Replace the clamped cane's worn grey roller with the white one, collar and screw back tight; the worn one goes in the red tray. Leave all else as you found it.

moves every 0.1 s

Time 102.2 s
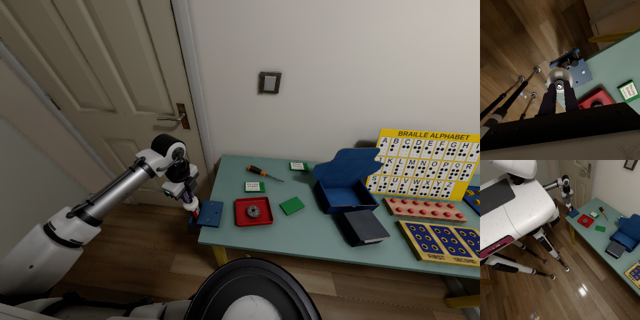C544 R453624329500600500531500595016e413578250

R500501500500442500500
R500500500500443500500e500492498
R500501500500443500500
R500500500499442501500e499491498
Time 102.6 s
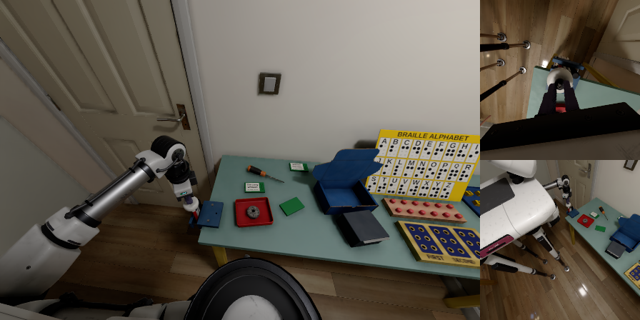C544 R453625329500600500452500588016e413576250

R500500500499442500500
R500499500500442500500e501491500
R500500500500442500500
R500500499500442501500e500492498
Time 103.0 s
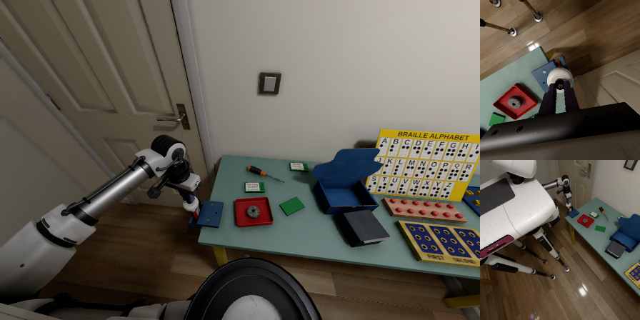C544 R453625329500600500403500525016e413573250

R500500500500443500500e501489499
R500500500500443500500
R500500500500442500500
R500500500499442500500e501491501
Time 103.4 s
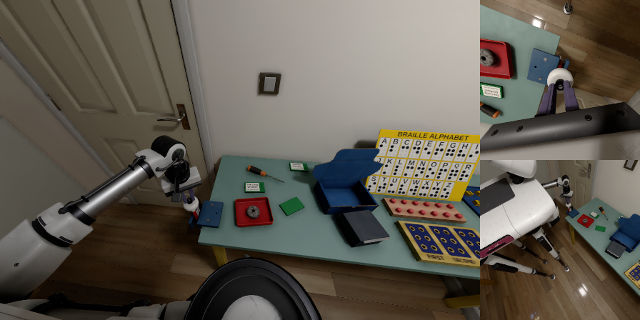C544 R453625329500600500416500446016e413570249

R500500500500442500500
R500500500500442500500e501490498
R500500500500442500500
R499500500500443500500e502488499
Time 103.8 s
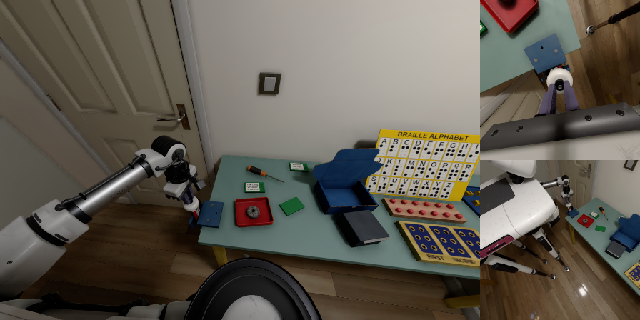C544 R453625329500600500481500402016e414566249

R500501500500443500500
R500502500499446501500
R500502500500465500500
R500500501500486500500e501495501
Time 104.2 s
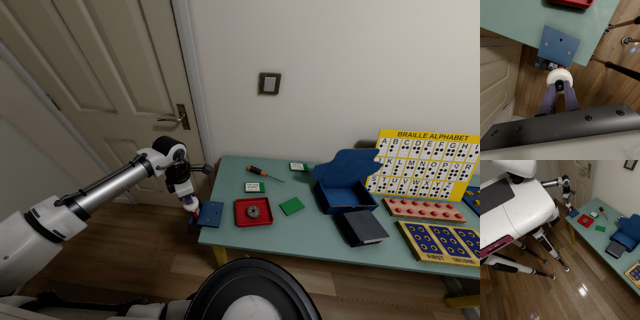C544 R453625329500600500549500413016e414563249

R500499500
R500500500500500500500
R500501500500500500484
R500500500500501500500
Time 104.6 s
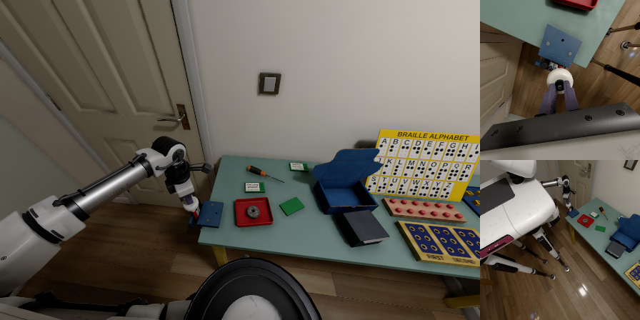C544 R453626329500600500551500414016e414562249

R500499500500502500500
R500500499500504500500
R500500500500508500500
R500500500500526500500
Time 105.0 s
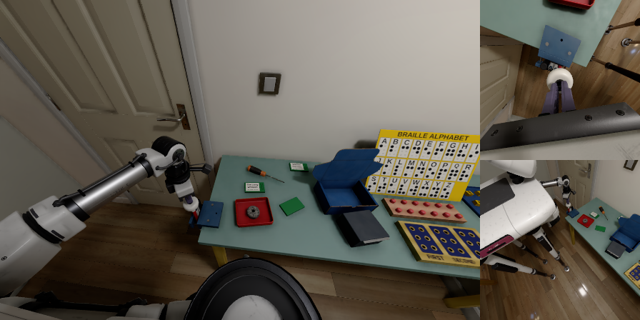C544 R453625329500600500545500411007e414562249

R500500500500545500500
R500500500500555500500e498509499
R500500500500557500500
R500500500500558499500
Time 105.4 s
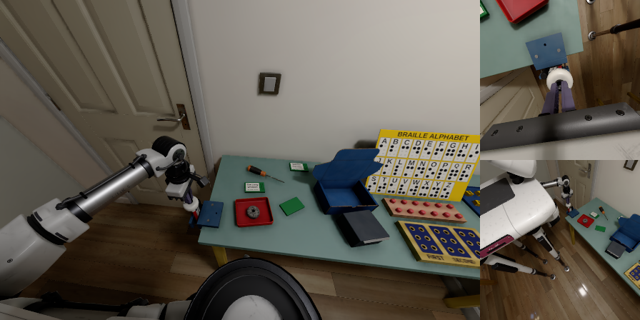C544 R453625329500600500477500403007e414566249

R500500500500558499500e499509500
R500500500500558499500
R500500500500557499500
R500500500500557499500e499509500
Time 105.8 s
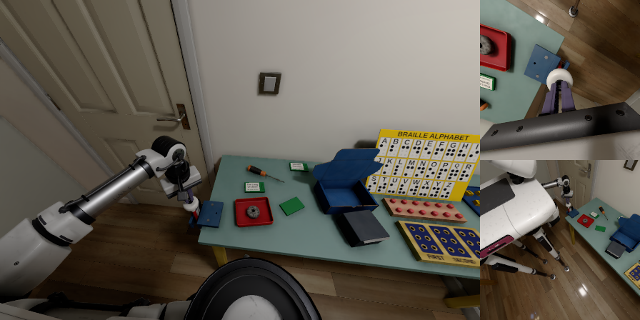C544 R453625329500600500413500450007e413570249

R500500500500558499500
R501500500501558499500e500507500
R501500500500558499500
R501500500500558499500
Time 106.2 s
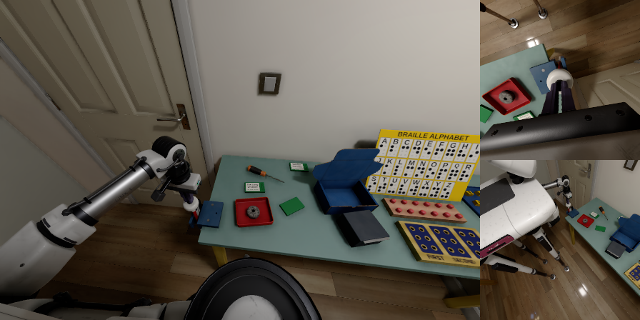C544 R453625328499600500404499529007e413573250

R501500500500558499500e500507501
R501501500500558499500
R501501500500558499500e500507501
R501501500500558499500
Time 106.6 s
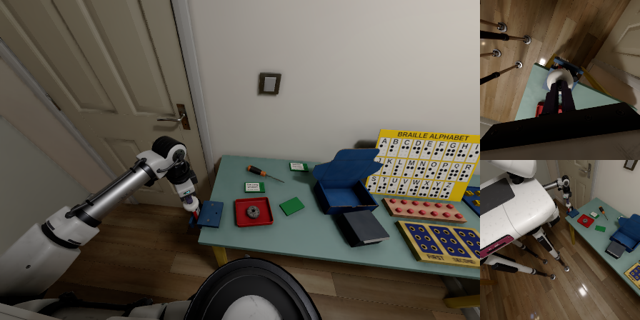C544 R453626329499600500455500590007e413577250

R501501500500558499500e500506501
R501501500500557499500
R501501500500557499500e500503500
R501501500500558499500
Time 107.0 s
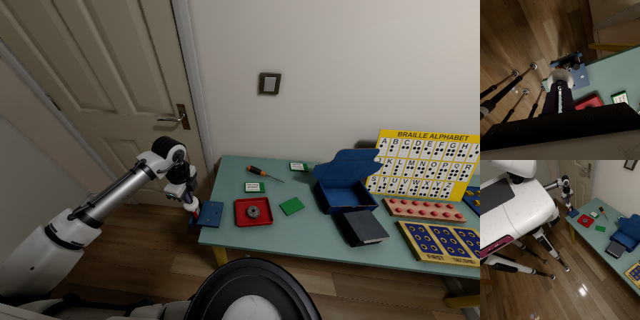C544 R453625329499600500534500594007e413578250

R501501500499558499500
R501501500499558499500e500506502
R501501500500558499500
R501501499500558499500e501504502
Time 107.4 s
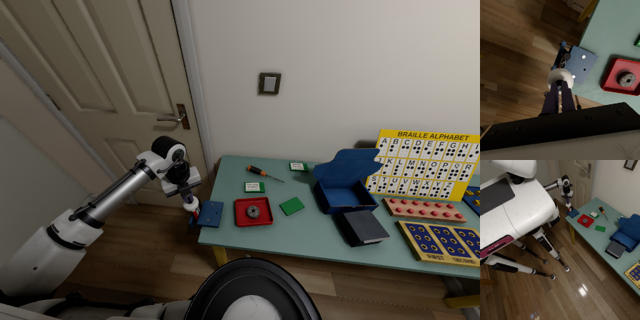C544 R453625329500600500592500539007e413581250

R501501499500554500500
R501501499500535500500
R501501499500514500500
hold
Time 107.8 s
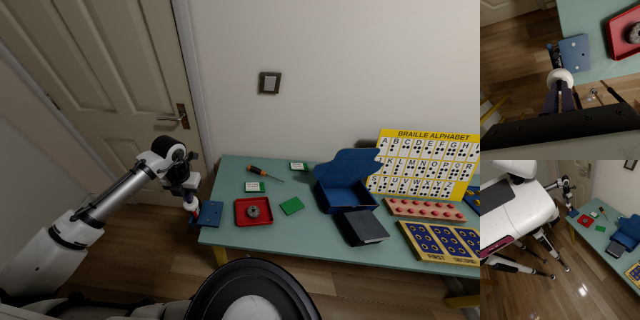C544 R453625329500600500599501489007e413581251

hold
R501501499499499499510
R501501499499498499508
R501501499500496500500
R500500500500491500500
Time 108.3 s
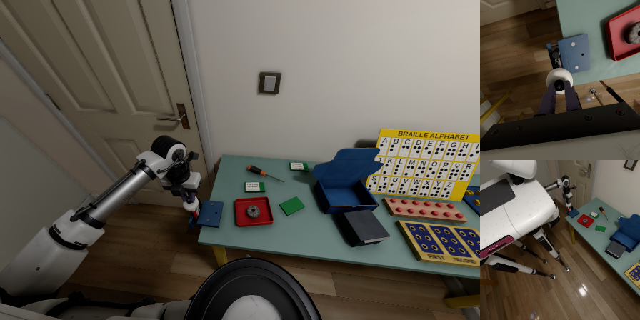C544 R453625329500600500600500491015e413582251

R500500500500474500500e500495499
R500499500500455500500
R500499500500444500500e500492499
R500499500500442500500
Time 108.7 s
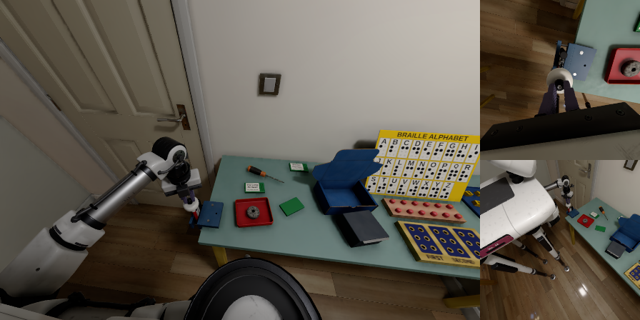C544 R453626329500600500590500543015e413581250

R500499500500442500500e500493500
R500499500500442500500
R500499500500442500500e500494500
R500499500500443500500
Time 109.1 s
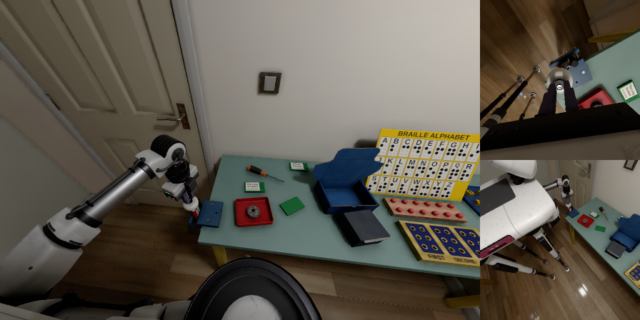C544 R453624329500600500530500595015e413578250

R500501499499443500500e500493499
R500501500499442500500
R500500500500442501500e500491499
R500500500500442501500
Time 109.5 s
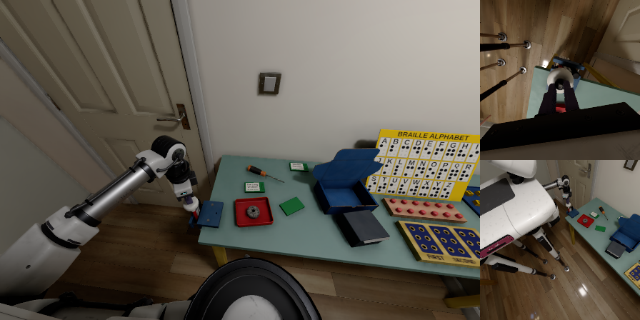C544 R453625329500600500452500588015e413576250

R499500500500442500500e501492500
R500500500500442500500
R500500500500443500500e501491500
R500499500500443500500
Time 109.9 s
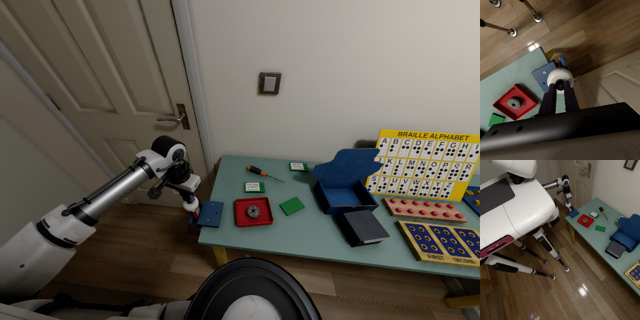C544 R453625329500600500403500525015e413573249

R500499500500442500500e501491500
R500500500500442500500
R500500500500442500500e501491499
R500500500500442500500
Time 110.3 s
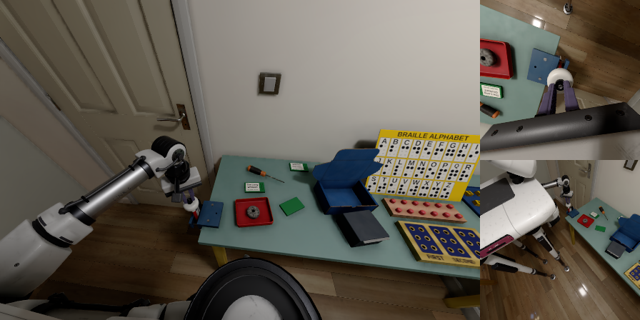C544 R453625329500600500416500446015e413569249

R500500500500442500500e502487500
R500500500500443500500
R500500500499443500500
R500501500500442500500e502490501
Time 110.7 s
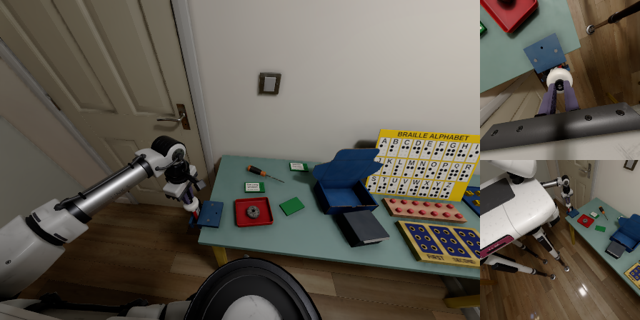C544 R453625329500600500481500402015e414565249

R500502500500442500500
R500502500500446501500e501490499
R500501500500465500500
R500500500500486500500
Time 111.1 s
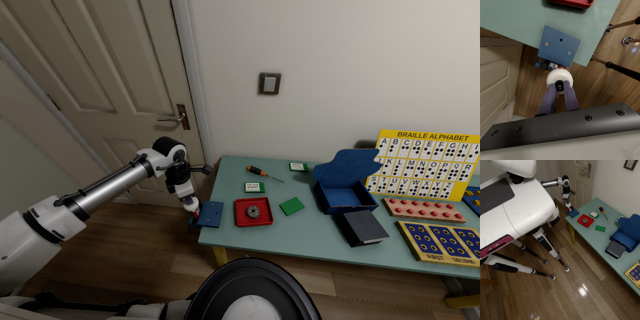C544 R453626329500600500549500413015e414562249

hold
hold
R500500500500501500485
R500499500500502500500
R500499500500504500500
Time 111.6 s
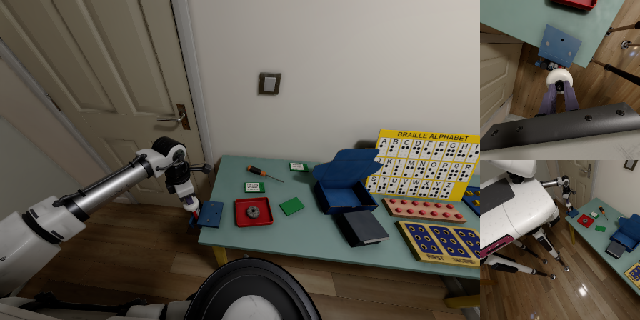C544 R453626329500600500550500413015e414562249

R500500500500508500500
R500500500500526500500e500503501
R500500500500545500500
R500500500500555500500
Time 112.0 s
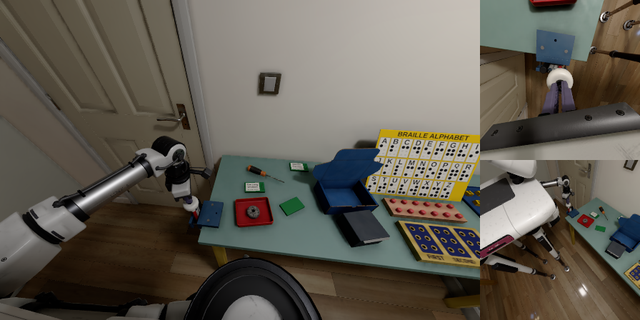C544 R453625329500600500517500401008e414563249

R500500500500557500500e498511500
R500500500500558500500
R500500500500558500500e499508501
R500500500500558499500
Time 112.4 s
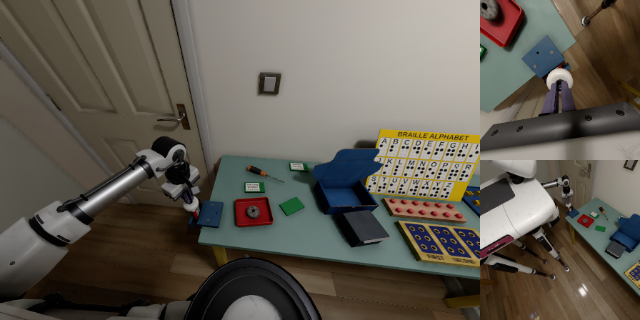C544 R453625329500600500440500420008e413568249

R500500500500558499500e500508502
R500500500500558500500
R500500500500557500500
R501501500500557499500e500507502
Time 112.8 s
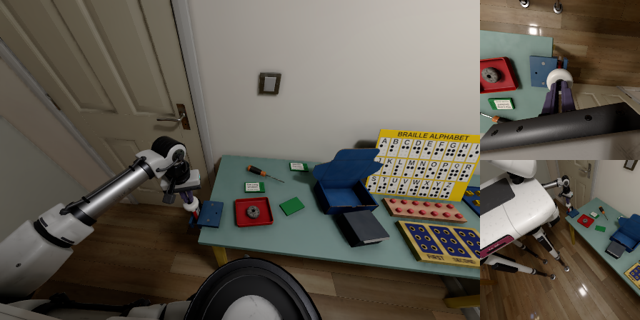C544 R453625328500600500401500488008e413572249

R501501501500558499500
R501501501500558499500
R501501500500558499500e500507501
R501501500500558499500
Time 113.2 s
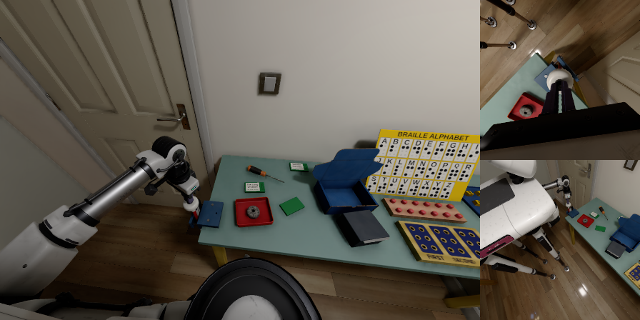C544 R453625329499600500423499564008e413574250

R501501500500558499500
R501501500500558499500e500509501
R501501500500558499500
R501501500499558499500e499505501
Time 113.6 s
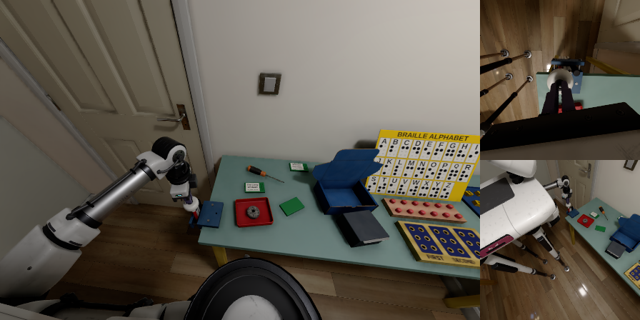C544 R453626329499600501495499600008e413578250

R501501500499557499500
R501501500499557499500e500504502
R501501500499558499500
R501501500500558499500
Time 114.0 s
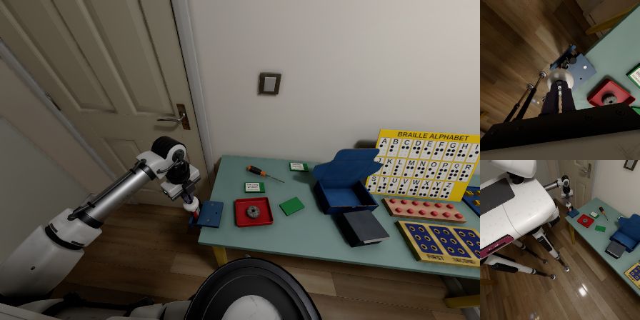C544 R453625329500600500569500573008e413579250

R501501500500558499500e500504500
R501501500500558499500
R501501500500554499500
R501501500500535499500
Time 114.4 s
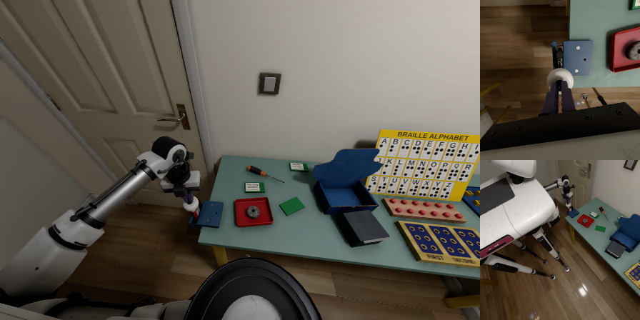C544 R453625329499600500600501501008e413581251

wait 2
R501501500500500499500
hold
R501501500500500499510
R501501500500499499508
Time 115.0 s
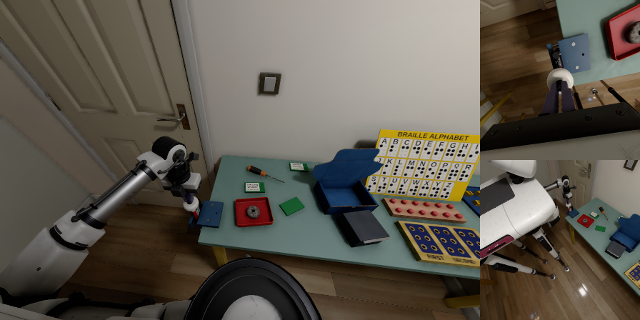C544 R453625329499600500599501489008e413582251

R501501500500498499500
R501501500500496499500
R501501500500492499500
R500500500499474500500e499495499
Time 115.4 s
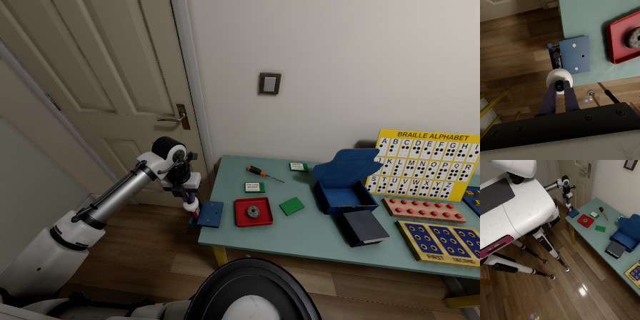C544 R453626329500600500600500498016e413582251

R500499500499455500500
R500498500500444500500e500492499
R499498500500443500500
R499499499500442501500e500492499
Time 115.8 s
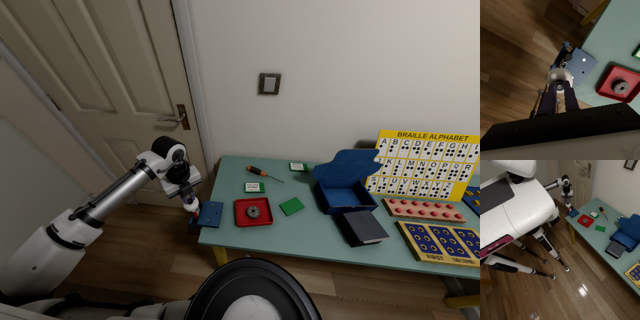C544 R453625329500600500574500568016e413580250

R500500500500442501500
R500499500500442501500e500492499
R500499500500442500500
R500500500500442500500e500494499
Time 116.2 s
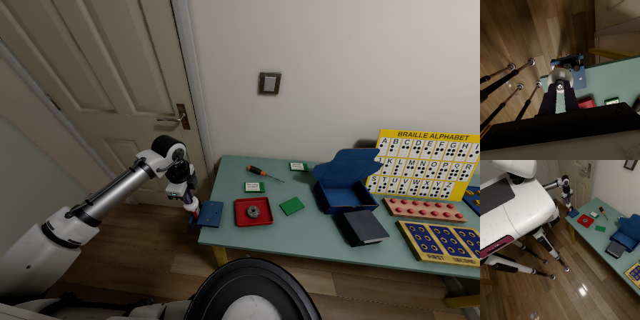C544 R453625329500600500500500600016e413577250

R500500500500443500500
R500500500500443500500e500492498
R500501500500442500500
R500500500500442500500e501491500
